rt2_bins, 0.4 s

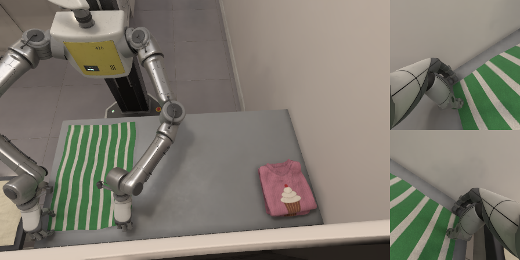R 833 -190 828, 3 5 -100, 100 0 3, 49, tips 13 18 134, 25 83 136, 6 83 136, -11 84 132. L 827 122 829, 3 -5 -100, -100 -2 -3, 49, tips 13 -18 134, 24 -83 135, 6 -83 136, -11 -84 131. Base. Camera 925 396 1844, -44 6 -89, 7 100 3

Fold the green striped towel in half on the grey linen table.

0 125 128 122 128 128 128 135 128 128 128 128 128 128 128 128 128 128 128 128 127 128 122 128 128 128 136 128 128 128 128 128 128 128 128 128 128 128 128 128 128 128
